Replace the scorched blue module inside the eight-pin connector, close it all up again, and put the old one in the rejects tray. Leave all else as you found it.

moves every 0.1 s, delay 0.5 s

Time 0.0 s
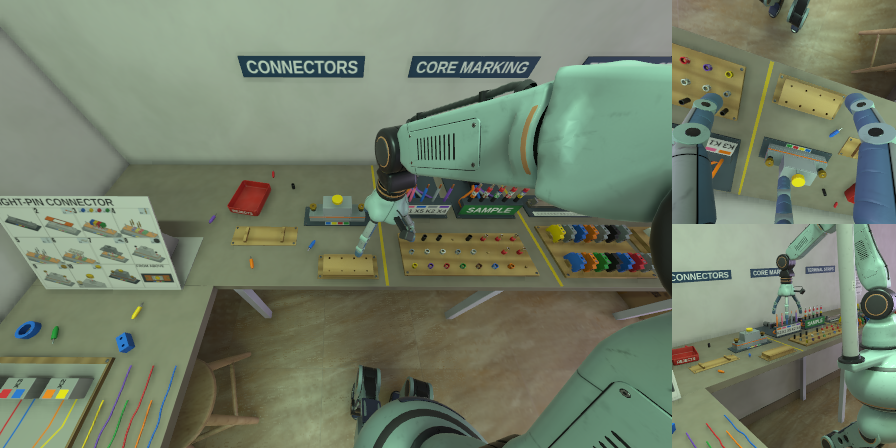C556 R526622327500600500402500522142t500418647i571541647m429541647e547515255 E513555

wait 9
R502500499t500501500i499500500m501500500
R510499495500502500500t500505500i496498500m504498500
R520497490500505500500
R532495484500508500500t500504500i496498500m504498500
R540494480500510500500t500503500i497498500m503498500
R544494478500511500500t500503500i497498500m503498500
R547493477500511500500t500503500i497498500m503498500
R549493476499511499500t500503500i497498500m503498500
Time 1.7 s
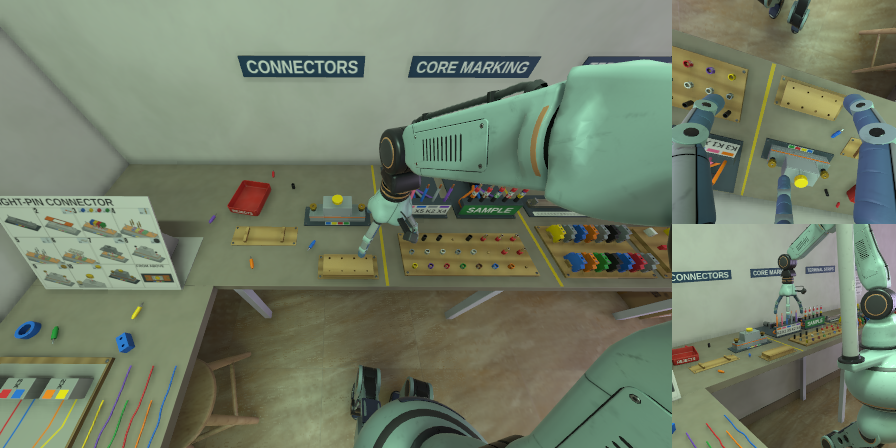C556 R529622325500600501403499524141t500421647i568539647m432539647e548514254 E513555

R550493475499512499500t500503500i497498500m503498500
R549493476499512499500t500503500i497498500m503498500
R549493476500512499500t500503500i497498500m503498500
R549493476500512499500t500503500i497498500m503498500
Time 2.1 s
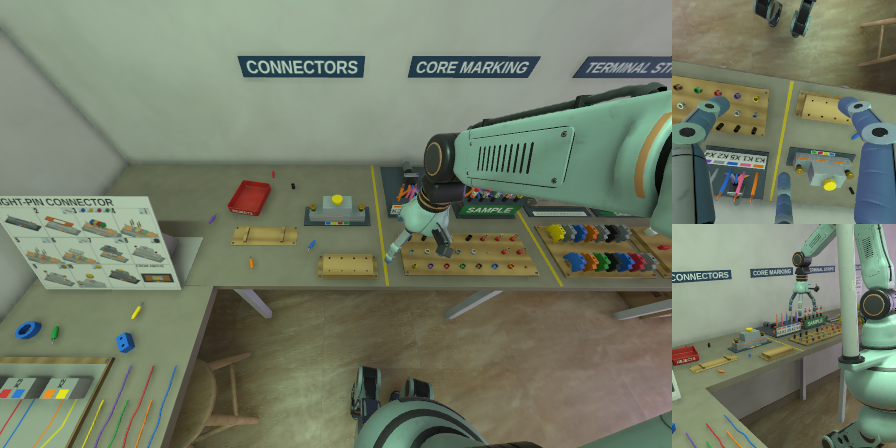C556 R547619317499600501408498538132t500426647i564537647m436537647e552511244 E513555

R550493476499512499500t500503500i497498500m503498500
R549493476499512500500t500497500i497498500m503498500
R550494476499512499500i497498500m503498500
R550494476499511499500i497498500m503498500
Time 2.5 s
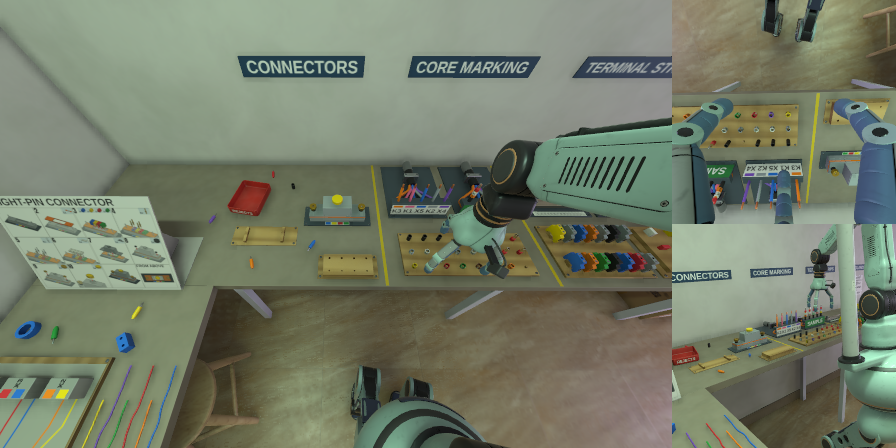C556 R568616306499600501416499554123t500430647i560535647m440535647e554508234 E513555

R550493476499511499500i497498500m503498500
R550493476499512499500i497498500m503498500
R550493476499512499500i497498500m503498500
R550494476499512499500i496498500m504498500
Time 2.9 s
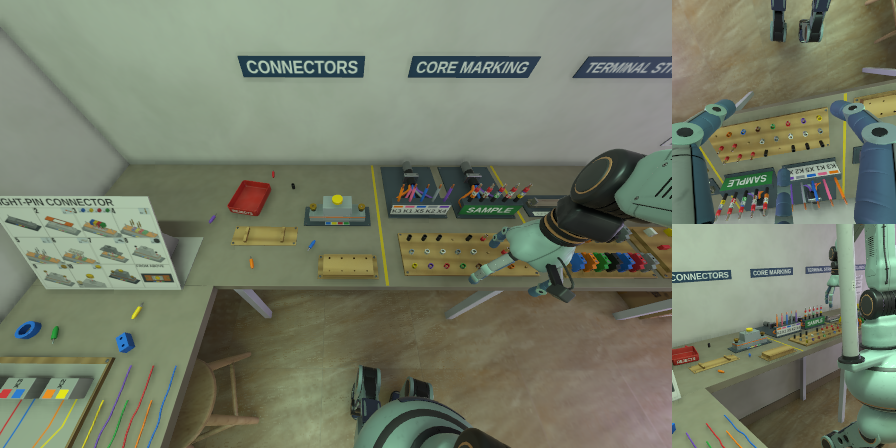C556 R592613294499600501429498570117t500430647i556532647m444532647e553508230 E513555

R550494476499512499500
R550494477500512499500i496498500m504498500
R550493477500512499500i496498500m504498500
R551493476499512500500
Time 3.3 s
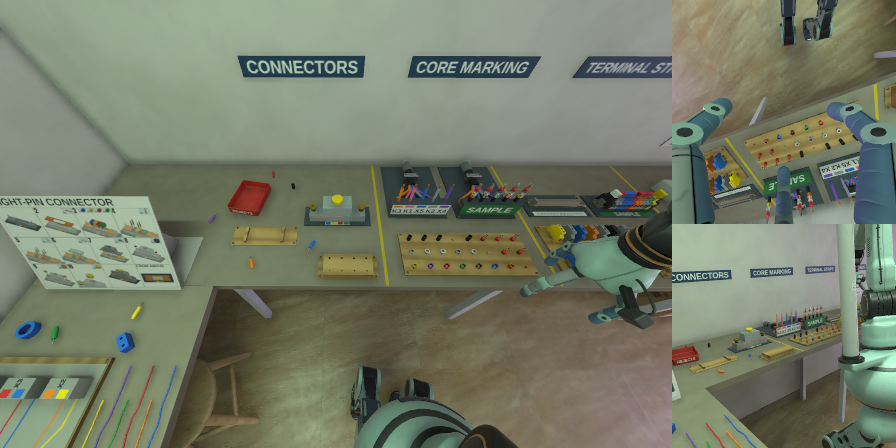C556 R611610285499600501440499580113t500428647i553530647m447530647e555508232 E513555

R550494476499511500500i496498500m504498500
R550494476499511499500i496498500m504498500
R549494476499512499500i496498500m504498500
R546494478500511499500i496498500m504498500
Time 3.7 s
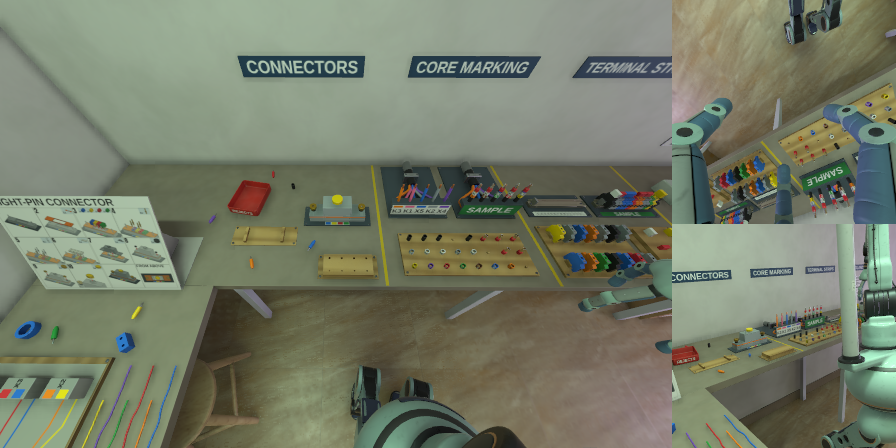C556 R633607275499600501455498589107t500428647i549528647m451528647e562509236 E513555

R543495480500510499500i496498500m504498500
R535496483500509499500i496498500m504498500
R525497487499506499500i496497500m504497500
R513498493499503499500i496497500m504497500
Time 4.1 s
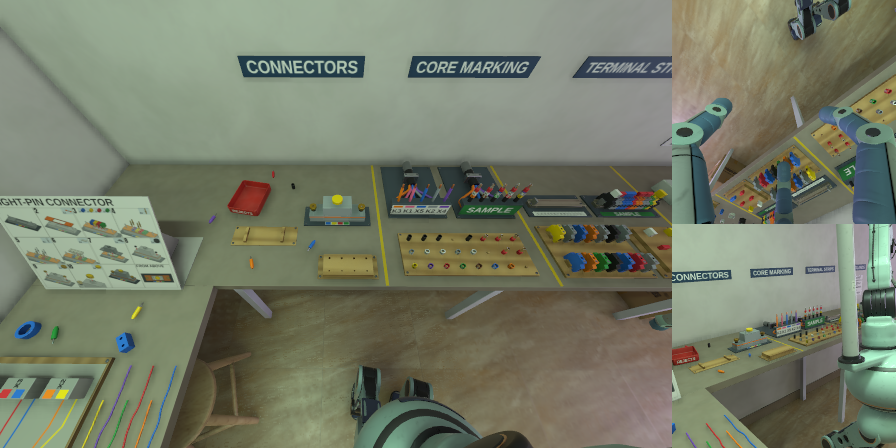C556 R654604264499600501471499596101t500428647i545526647m455526647e575513239 E513555

R504499498500501500500i496497500m504497500
Ri495498500m505498500
Ri495498500m505498500
Ri495497500m505497500
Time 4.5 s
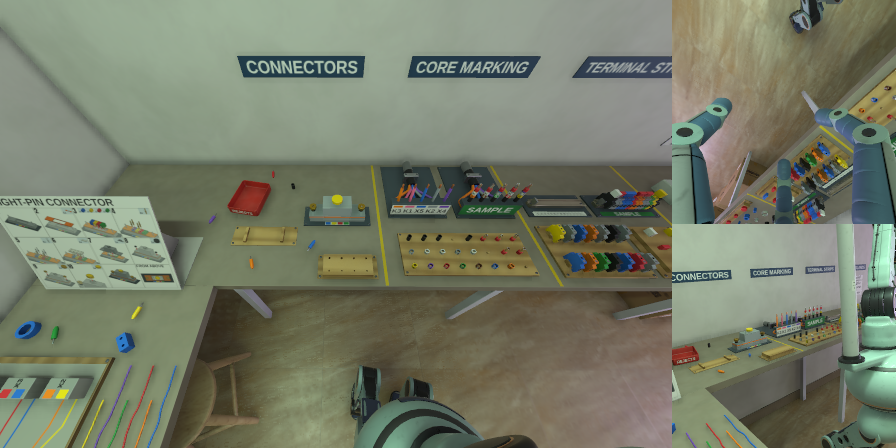C556 R671602256499600501485499599095t500428647i541524647m459524647e588518238 E513555

R500502501i495497500m505497500
R500507500i495497500m505497500e499507500
R500515499i495497500m505497500e499516500
R499521499i495497500m505497500e499522501
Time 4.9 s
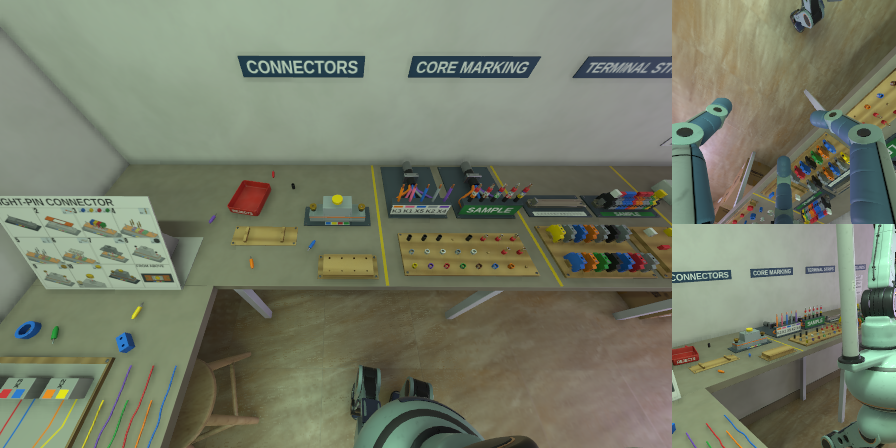C556 R674602255499600501487499599086t500428647i535520647m465520647e591519238 E513555

R500524500i495497500m505497500e500522501
R500524501i495497500m505497500e500521501
R500522501i495497500m505497500e500520501
R500519500i495497500m505497500e500520501
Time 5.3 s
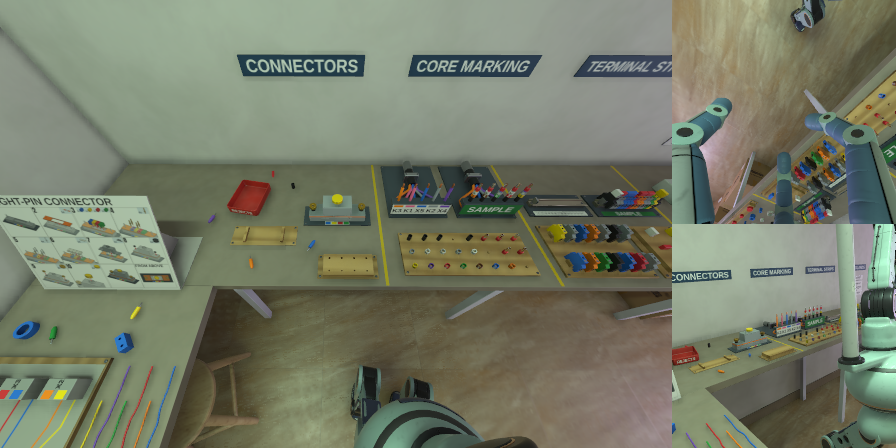C556 R674603255499600500487500599078t500428647i530517647m470517647e591518237 E513555

R500519500i495497500m505497500e500520501
R500520500i495497500m505497500e500520502
R500518500i495497500m505497500e499519502
R500512500i495497500m505497500e498517501
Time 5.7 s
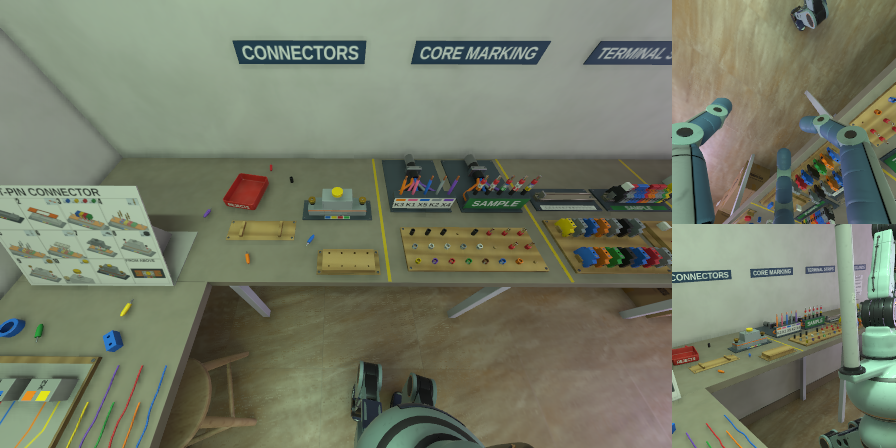C556 R673604254499600500487499599068t500428647i524514647m476514647e591520238 E513555

Ri495497500m505497500
Ri494497500m506497500
Ri494497499m506497499
Ri494497499m506497499
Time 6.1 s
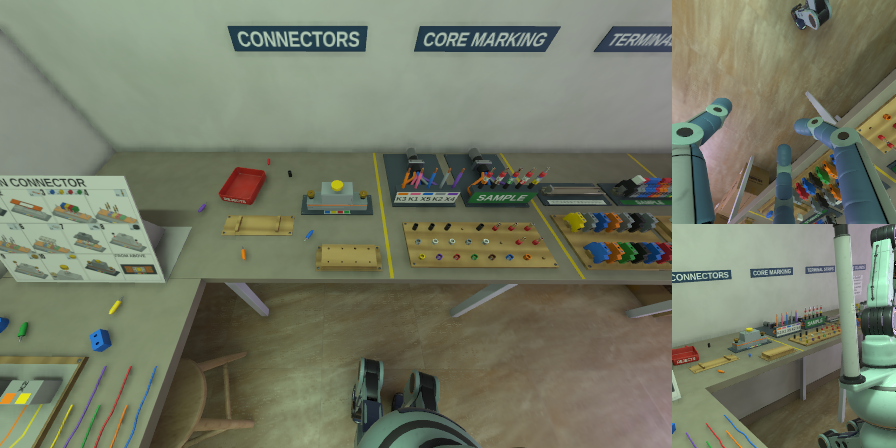C556 R673604253499600500487499599060t500428647i518510647m482510647e591520237 E513555

Ri495497500m505497500
Ri496497500m504497500
Ri496497500m504497500 B501501503
Rt500514500i494496497m506496497 B503504509
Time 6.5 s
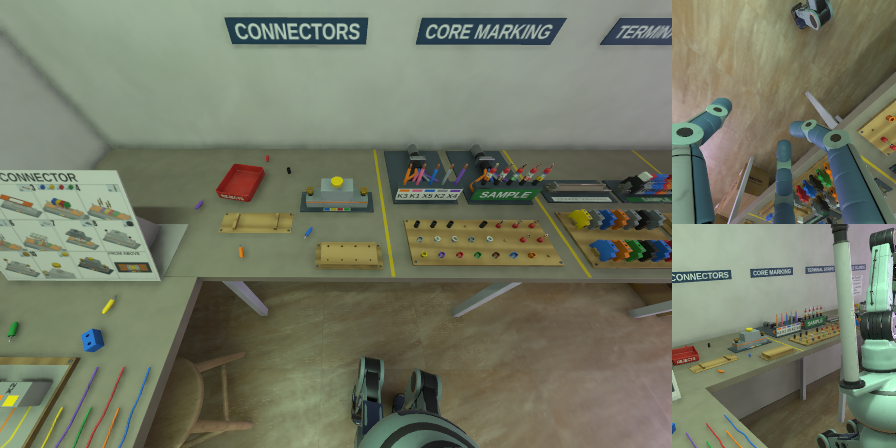C556 R673602253500600501487499599052t500428647i513508647m487508647e591519237 E513555

Rt500530499i479488485m521488485 B507508519
Rt500513500i497499500m503499500 B510512529
Rt500506499 B513515538
Rt500504499i499504501 B516519546
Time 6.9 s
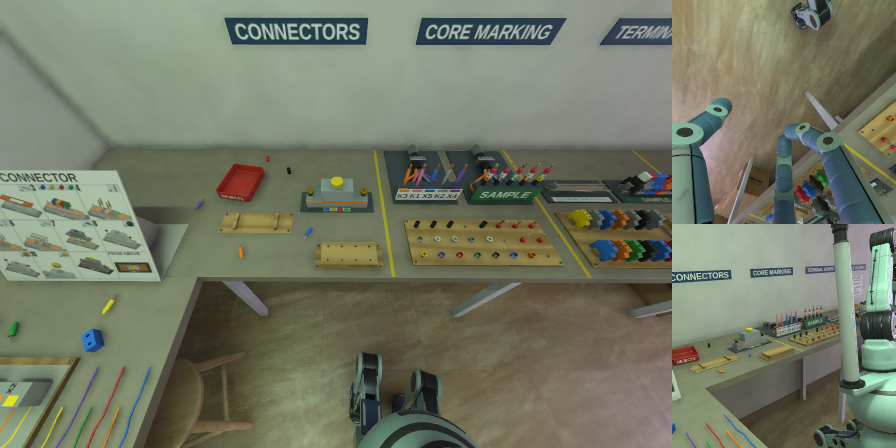C556 R673603253499600501487499599043t500428647i507504647m493504647e591519237 E513555

Rt500504499 B519522555
Rt500505500 B521525561
Rt500505501i497500499 B523528567
B524530572
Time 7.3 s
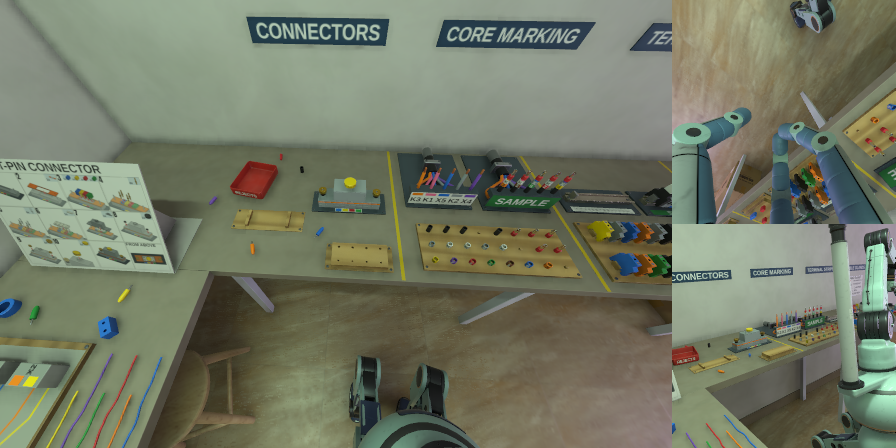C556 R673603253499600501487499599027t500449647i506499646m494499646e591519236 E513555

Rt500505500 B525532576
Rt500505500 B526533579
Rt500505500 B527534581
Rt500505500 B527534582
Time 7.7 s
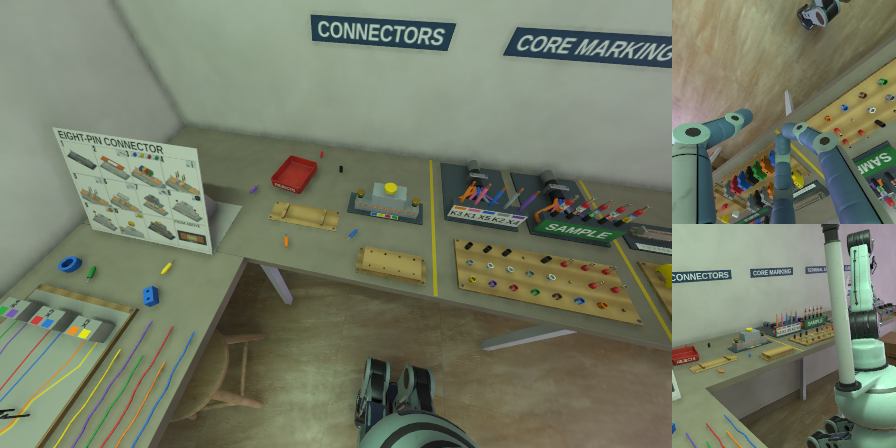C556 R673603253499600500487499599025t500453646i507502648m494502648e592519235 E513555

Rt500506500 B526533581
Rt500506500 B525532578
Rt500506500 B525531575
Rt500506500 B524530571
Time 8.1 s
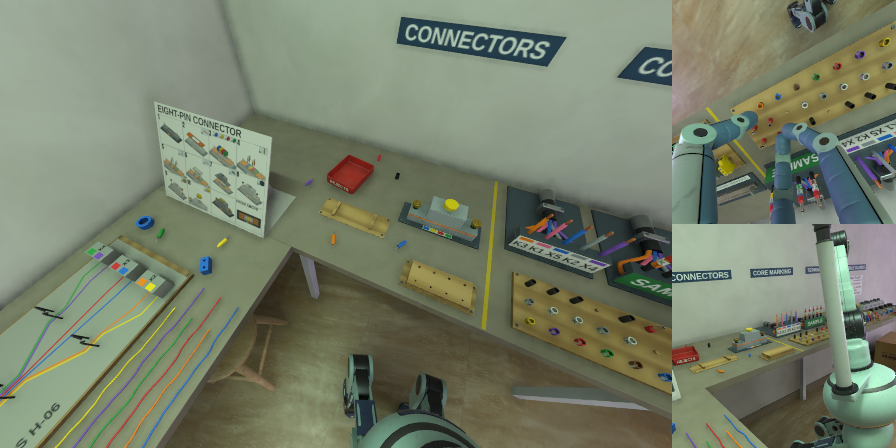C556 R673603253499600500487499599021t500459647i507502648m494502648e592519234 E513555

Rt500506500 B522528566
Rt500506500 B520525561
Rt500506500 B518521553
Rt500506500 B516518546
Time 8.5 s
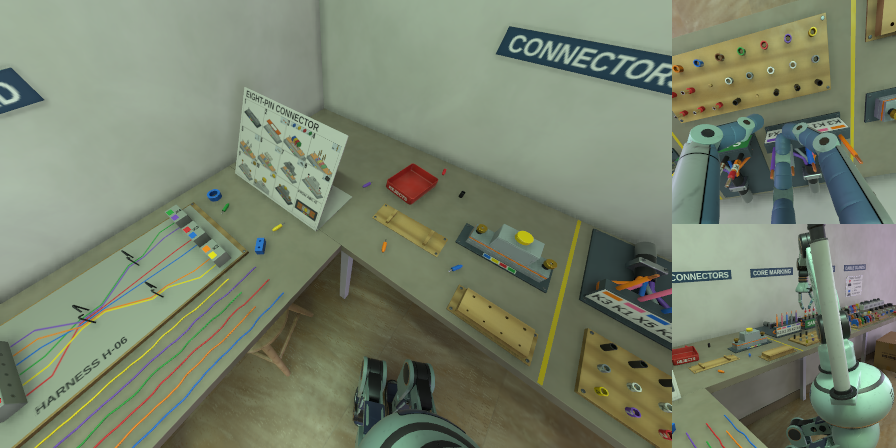C556 R673603253499600500487500599015t500467647i507502648m494502648e591520237 E513555

Rt500506500 B513515537
Rt500506500 B510511527
Rt500506500 B506507518
Rt500506500 B503504509
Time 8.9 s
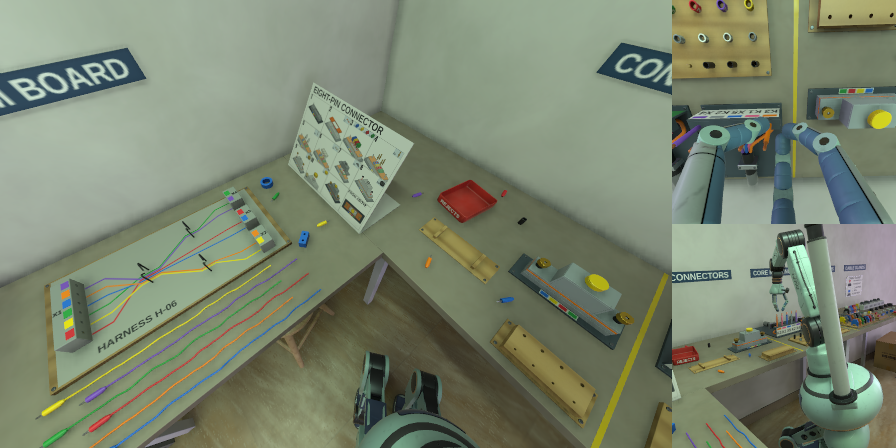C556 R673602253500600500487500599010t500474647i507502648m494502648e591519237 E513555

Rt500506500
Rt500506500
Rt500506500
Rt500506500
